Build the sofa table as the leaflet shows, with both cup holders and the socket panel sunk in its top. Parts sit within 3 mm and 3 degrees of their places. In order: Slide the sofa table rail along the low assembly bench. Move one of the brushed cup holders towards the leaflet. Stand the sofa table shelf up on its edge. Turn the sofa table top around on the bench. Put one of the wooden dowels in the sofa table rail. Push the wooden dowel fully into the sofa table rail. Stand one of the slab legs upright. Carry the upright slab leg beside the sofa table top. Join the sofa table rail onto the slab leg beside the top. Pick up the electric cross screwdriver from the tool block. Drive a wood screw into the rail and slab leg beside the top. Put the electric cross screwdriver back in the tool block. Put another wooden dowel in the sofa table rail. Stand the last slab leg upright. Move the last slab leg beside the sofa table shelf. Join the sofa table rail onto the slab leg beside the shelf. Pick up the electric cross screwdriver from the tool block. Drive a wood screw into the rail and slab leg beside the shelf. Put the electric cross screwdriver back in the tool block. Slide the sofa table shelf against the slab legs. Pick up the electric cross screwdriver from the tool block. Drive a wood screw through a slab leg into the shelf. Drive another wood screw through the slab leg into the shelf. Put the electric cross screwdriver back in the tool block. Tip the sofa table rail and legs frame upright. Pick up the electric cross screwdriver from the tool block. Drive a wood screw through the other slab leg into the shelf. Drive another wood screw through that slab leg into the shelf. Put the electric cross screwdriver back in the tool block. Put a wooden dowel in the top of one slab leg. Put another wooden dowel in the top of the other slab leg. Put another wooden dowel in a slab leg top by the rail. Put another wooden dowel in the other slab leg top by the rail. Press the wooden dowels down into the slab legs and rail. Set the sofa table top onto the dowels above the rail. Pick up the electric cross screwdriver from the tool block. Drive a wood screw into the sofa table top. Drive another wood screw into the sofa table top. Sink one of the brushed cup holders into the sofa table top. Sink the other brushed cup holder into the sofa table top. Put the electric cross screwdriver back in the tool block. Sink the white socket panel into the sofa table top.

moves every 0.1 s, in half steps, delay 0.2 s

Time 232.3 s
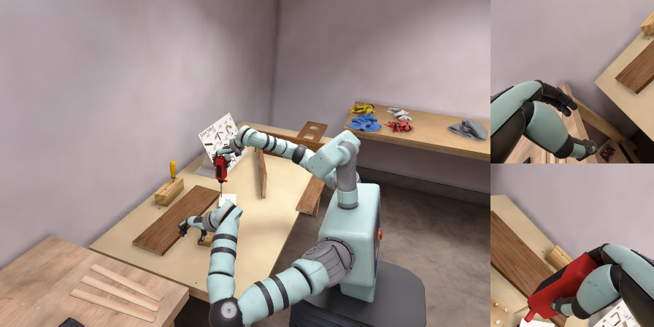C528 R477686593491600503409491540038t513516605i517568606m503565606e568673604 L458690477476597510588526461049t513491604i518430605m503430606e492680394

R503548499
R503528499499500502500
R503510499
R503498499
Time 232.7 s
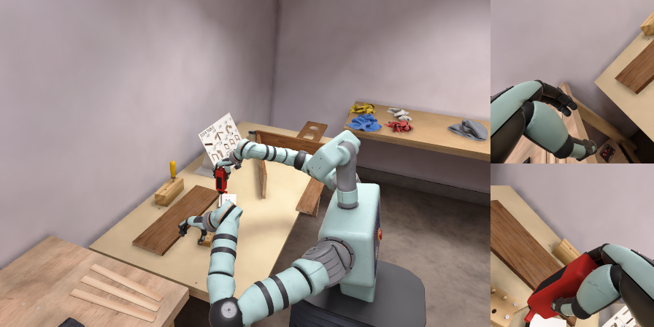C528 R477701593491600503409491540038t513516605i517568606m503565606e570680605 L458690478476597510588526461049t513491604i518430605m503430606e492680394

hold
hold
R503498499
R503502497
R503506497501500498500
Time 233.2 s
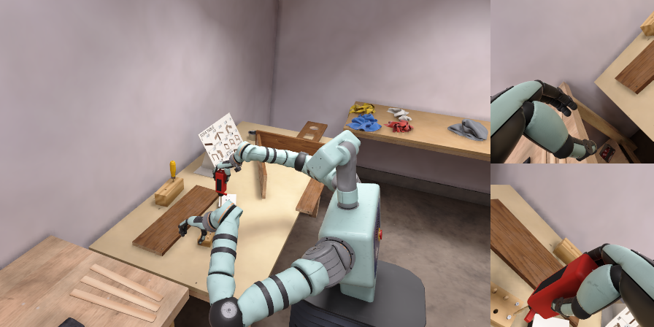C528 R477703593491600503409490540038t513516605i517568606m503565606e571682605 L458690477476597510588526461049t513491604i518430605m503430606e492680394

R503510497
R503508497
R503504499
hold
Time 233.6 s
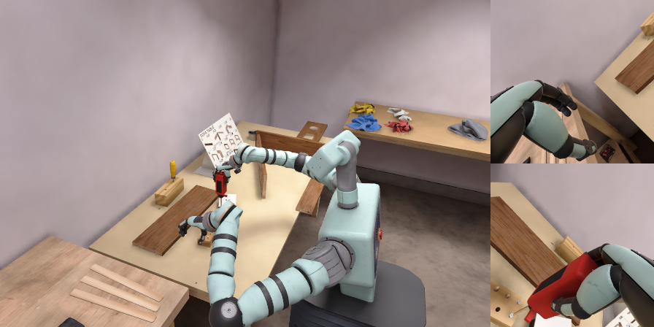C528 R477705593492600503409491540038t513516605i517568606m503565606e571683605 L458690478476597510588526461049t513491604i518430605m503430606e492680394

hold
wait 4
R504492499
hold
R503494499
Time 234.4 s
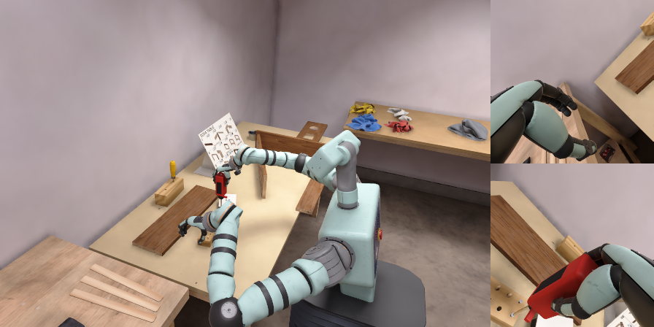C528 R477707593492600503409491540038t513516605i517568606m503565606e571683605 L458690478476597510588526461049t513491604i518430605m503430606e492680394

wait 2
R503496499
R503498499
R503500499498500499500
R501502496
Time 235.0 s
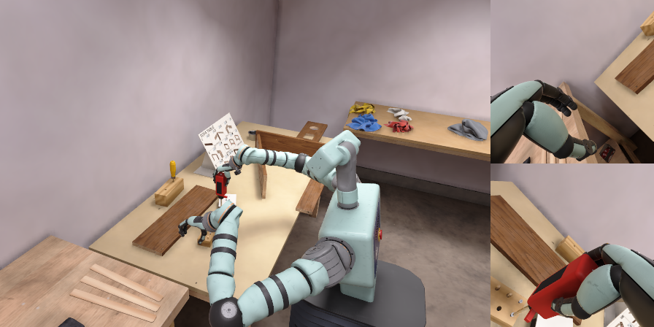C528 R477707593492600503409491540038t513516605i517568606m503565606e571683605 L458690478476597510588526461049t513491604i518430605m503430606e492680394

R501502496
R503502499
R503502499
R502504501
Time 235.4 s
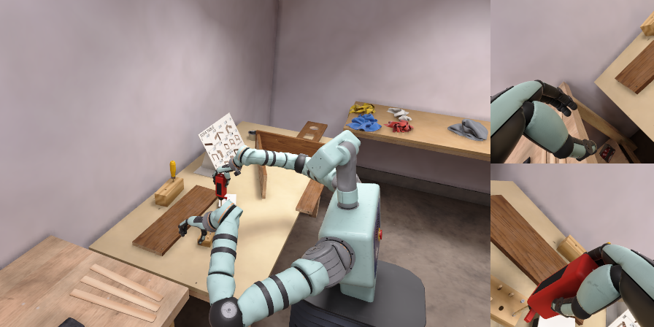C528 R477708592492600502409492540038t513516605i517568606m503565606e571684605 L458690477476597510588526461049t513491604i518430605m503430606e492680394

R502504501
hold
hold
R502498501
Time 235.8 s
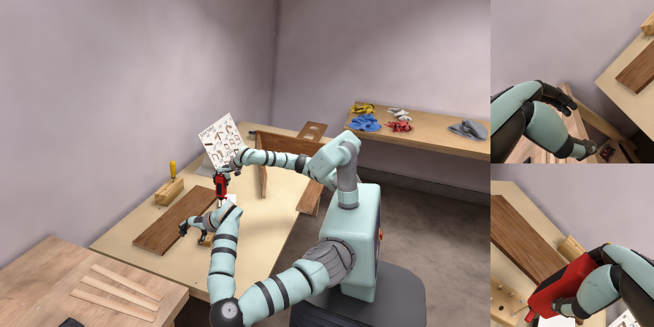C528 R477708592492600502409492540038t513516605i517568606m503565606e571684605 L458690477476597510588526461049t513491604i518430605m503430606e492680394

R503494499
R503484499
R503472499
R504466499
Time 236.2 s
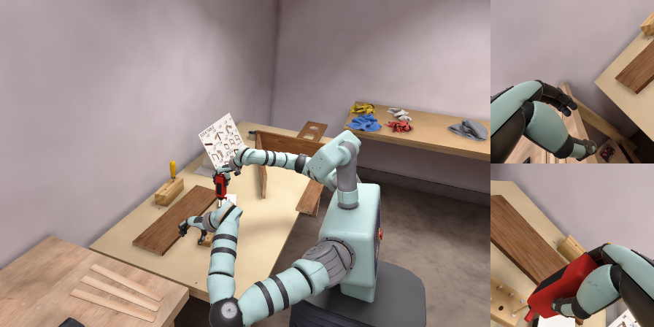C528 R477708593492600502409492540038t513516605i517568606m503565606e571684605 L458690477476597510588526461049t513491604i518430605m503430606e492680394

R504464499
R503464499
R503462499
R503456499
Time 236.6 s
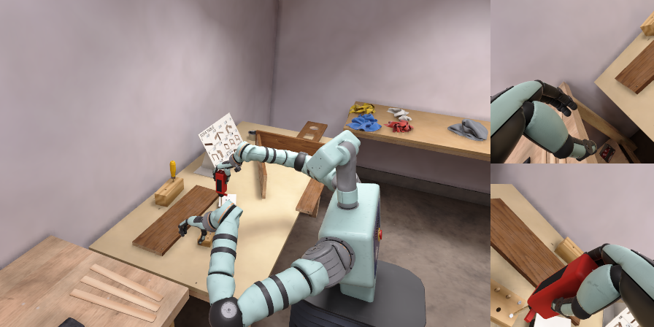C528 R477702593492600502409492540038t513516605i517568606m503565606e570681605 L458690477476597510588526461049t513491604i518430605m503430606e492680394

R503450499
R503458499
R503470499
R503482499
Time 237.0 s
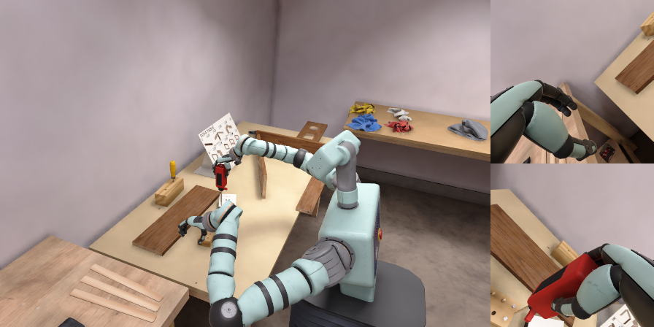C528 R477694593492600502409492540038t513516605i517568606m503565606e569676605 L458690478476597510588526461049t513491604i518430605m503430606e492680394

hold
hold
hold
hold
R503506497
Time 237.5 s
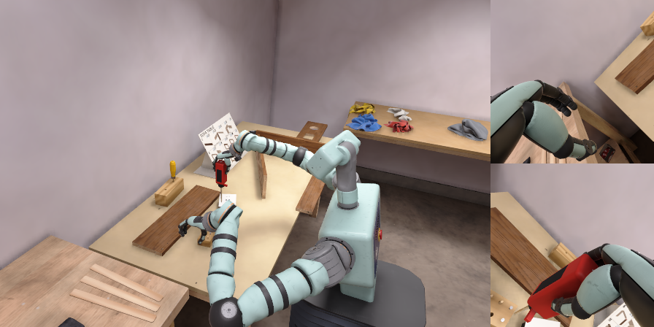C528 R477690593492600502409492540038t513516605i517568606m503565606e568675604 L458690478476597510588526461049t513491604i518430605m503430606e492680394

R503520497
R503534499
R502544501502500501500
R503538499
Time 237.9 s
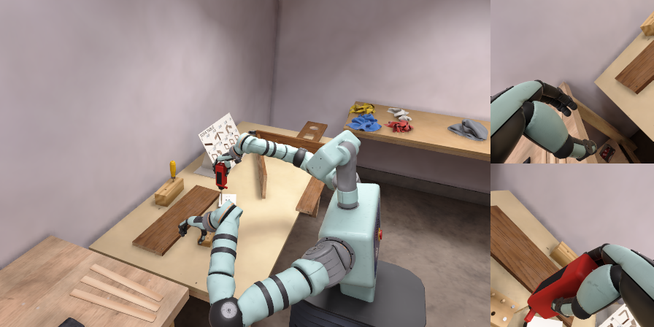C528 R477694592492600502409492540038t513516605i517568606m503565606e569676605 L458690477476597510588526461049t513491604i518430605m503430606e492680394

R504526499
R504510499
R503498499
hold
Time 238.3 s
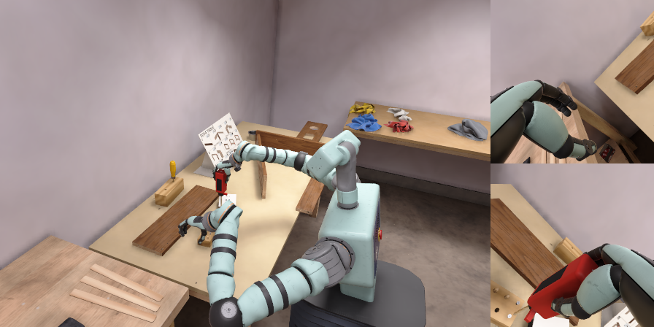C528 R477703593492600503409492540038t513516605i517568606m503565606e570681605 L458690478476597510588526461049t513491604i518430605m503430606e492680394

hold
R503498499
R503502499
R503506497
R503510497
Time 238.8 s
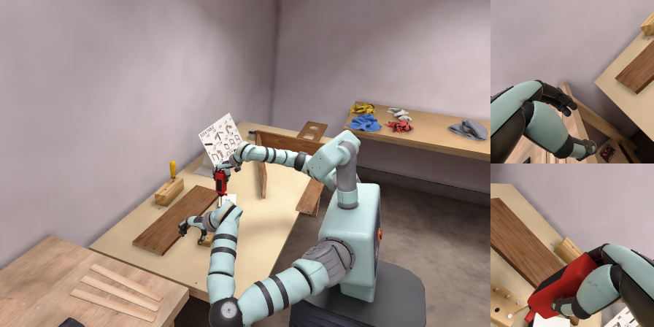C528 R477703593492600503409491540038t513516605i517568606m503565606e571681605 L458690477476597510588526461049t513491604i518430605m503430606e492680394

R503508497
R503504499
hold
hold
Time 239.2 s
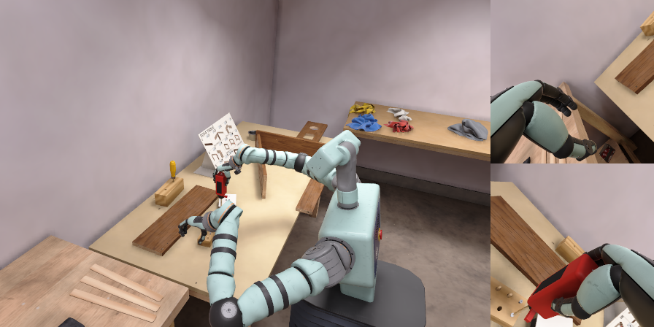C528 R477706592492600503409492540038t513516605i517568606m503565606e571683605 L458690478476597510588526461049t513491604i518430605m503430606e492680394

hold
R503496499
R503498499497500501500
R503500499
R503502499
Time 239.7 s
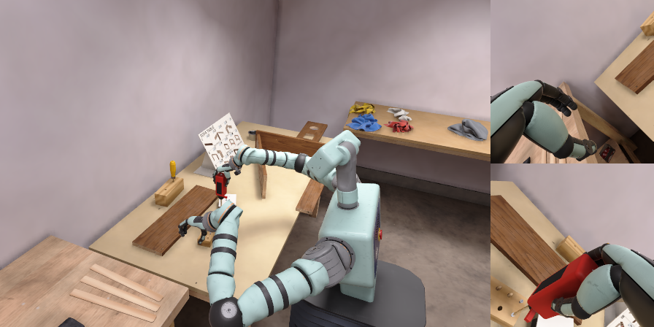C528 R477707592492600502409491540038t513516605i517568606m503565606e571683605 L458690477476597510588526461049t513491604i518430605m503430606e492680394

R503502499
R503500499
R503502499
R503504499
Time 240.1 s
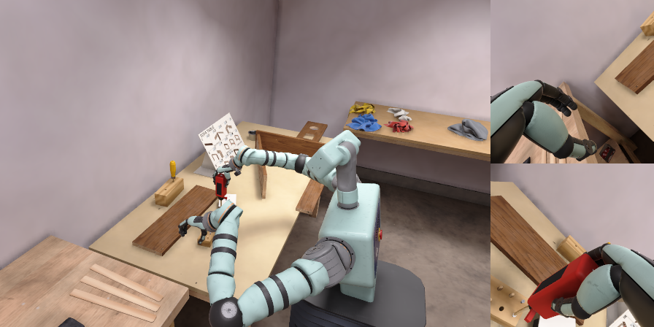C528 R477708592491600502409491540038t513516605i517568606m503565606e571684605 L458690477476597510588526461049t513491604i518430605m503430606e492680394

hold
hold
R502498501
R502492501
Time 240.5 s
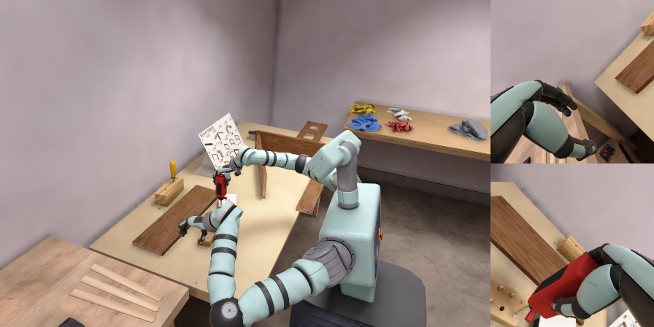C528 R477708592491600502409491540038t513516605i517568606m503565606e571684605 L458690477476597510588526461049t513491604i518430605m503430606e492680394

R503484499
R503472499
R505464497
R505464497
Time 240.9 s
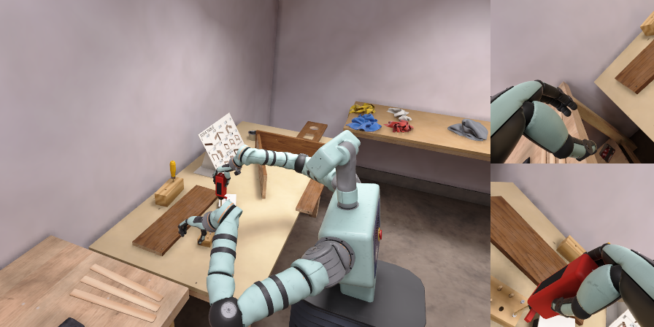C528 R477707592492600501409492540038t513516605i517568606m503565606e571684605 L458690478476597510588526461049t513491604i518430605m503430606e492680394

R503464499
R502462501
R503456499
R503450499
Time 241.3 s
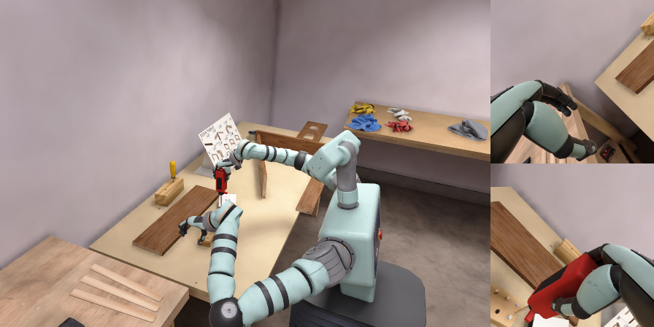C528 R477699592491600502409492540038t513516605i517568606m503565606e570680605 L458690477476597510588526461049t513491604i518430605m503430606e492680394

R503458499
R503470497
R503482499
hold
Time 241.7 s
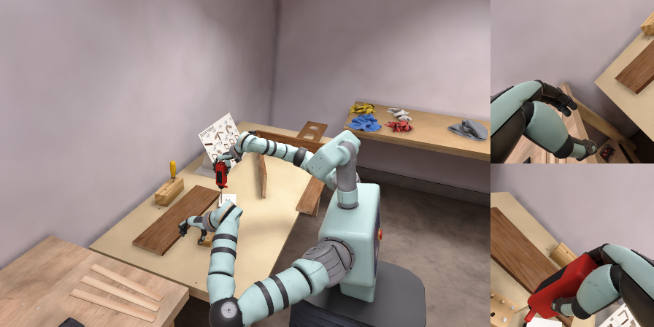C528 R477691592492600502409492540038t513516605i517568606m503565606e569675605 L458690477476597510588526461049t513491604i518430605m503430606e492680394

hold
hold
R503506497
R503520499
R503536499502500501500
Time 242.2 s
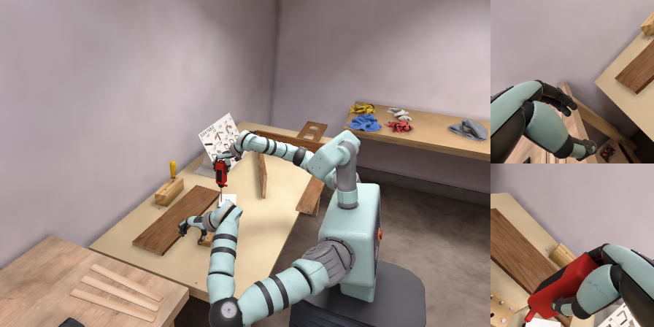C528 R477690592491600502409492540038t513516605i517568606m503565606e569675605 L458690478476597510588526461049t513491604i518430605m503430606e492680394

R502546501
R502538501
R503524499
R503510499
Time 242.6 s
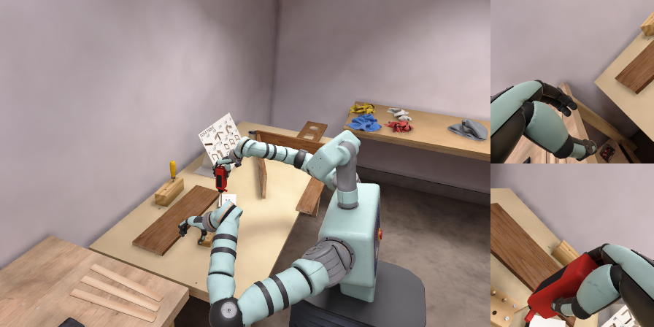C528 R477699593491600502409491540038t513516605i517568606m503565606e570679605 L458690477476597510588526461049t513491604i518430605m503430606e492680394

hold
hold
R503496499
R503502499
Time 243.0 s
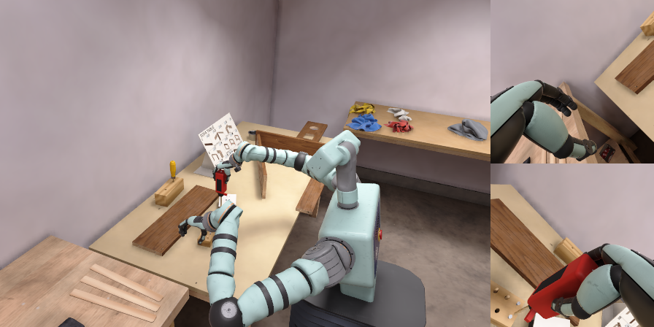C528 R477703593491600502409491540038t513516605i517568606m503565606e571681605 L458690477476597510588526461049t513491604i518430605m503430606e492680394

R504508499
R504510499501500498500
R503508499
R503504499
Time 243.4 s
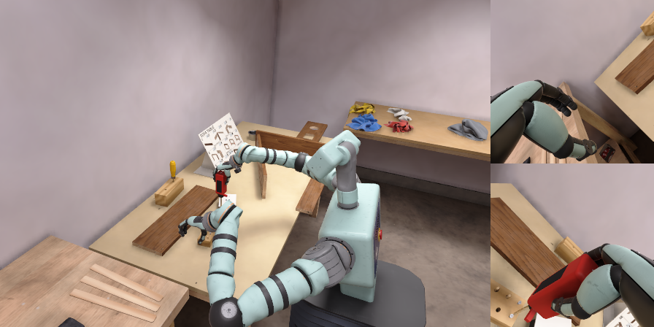C528 R477704593491600502409491540038t513516605i517568606m503565606e571682605 L458690477476597510588526461049t513491604i518430605m503430606e492680394

hold
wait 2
R503496499
R503498499499500502500
R503500499
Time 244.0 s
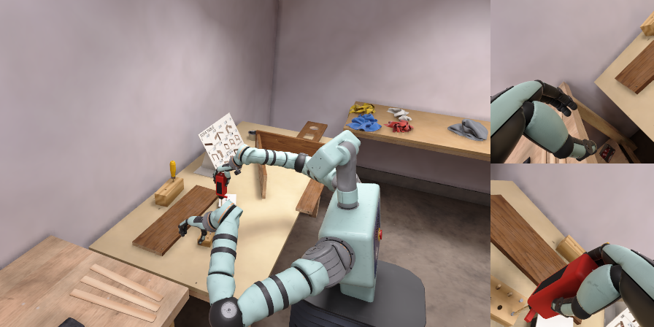C528 R477707593492600503409492540038t513516605i517568606m503565606e571683605 L458690478476597510588526461049t513491604i518430605m503430606e492680394

R503500499
R503502499
R503502499
hold
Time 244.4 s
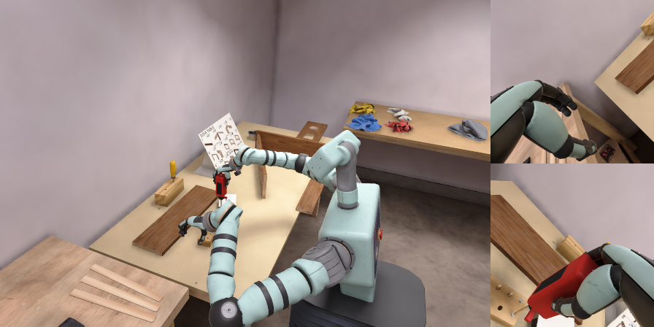C528 R477708593492600502409491540038t513516605i517568606m503565606e572684605 L458690478476597510588526461049t513491604i518430605m503430606e492680394

R503498499
hold
R503498499
hold
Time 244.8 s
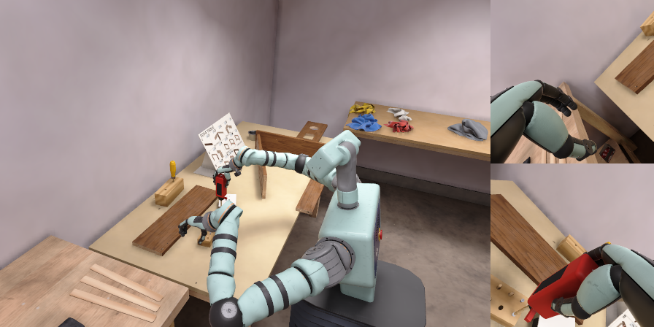C528 R477708593492600502409491540038t513516605i517568606m503565606e572684605 L458690477476597510588526461049t513491604i518430605m503430606e492680394

hold
R503494499
R503488499
R503478499
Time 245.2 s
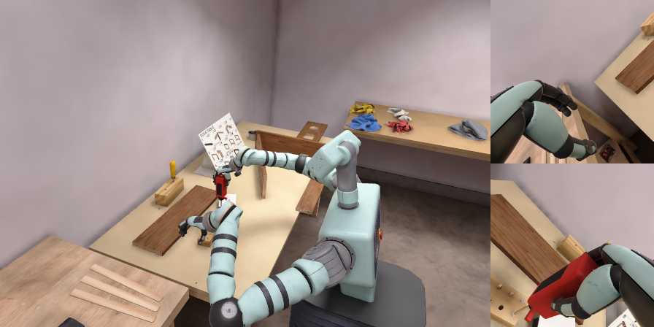C528 R477708593492600502409491540038t513516605i517568606m503565606e572684605 L458690477476597510588526461049t513491604i518430605m503430606e492680394

R503470499
R503466499
R504464499
R503464499
